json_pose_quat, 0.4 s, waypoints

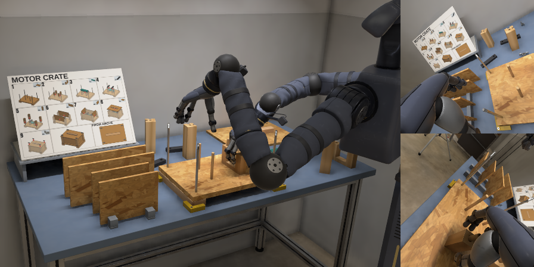R 419 223 105, 8 -2 -100, 33 94 1, 52, tips 15 13 124, 24 80 126, 6 80 125, -10 41 65, -21 39 59. L 427 446 284, 0 0 -100, -100 0 0, 96, tips 15 12 123, 21 -106 124, 4 -106 125, -13 -107 122, -28 -104 102. Base. Camera -429 1430 737, 61 -71 -35, -75 -66 4
{"right": {"position": [0.419, 0.223, 0.105], "rotation": [0.043, 0.166, 0.985, 0.000], "gripper": 0.052, "thumb": [0.015, 0.013, 0.124], "index": [0.024, 0.080, 0.126], "middle": [0.006, 0.080, 0.125], "ring": [-0.010, 0.041, 0.065], "little": [-0.021, 0.039, 0.059]}, "left": {"position": [0.427, 0.446, 0.284], "rotation": [0.000, 0.707, -0.707, 0.000], "gripper": 0.096, "thumb": [0.015, 0.012, 0.123], "index": [0.021, -0.106, 0.124], "middle": [0.004, -0.106, 0.125], "ring": [-0.013, -0.107, 0.122], "little": [-0.028, -0.104, 0.102]}, "base": [0.000, 0.000, 0.000]}

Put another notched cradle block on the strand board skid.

{"right": {"position": [0.420, 0.223, 0.174], "thumb": [0.015, 0.014, 0.124], "middle": [0.007, 0.080, 0.125]}}
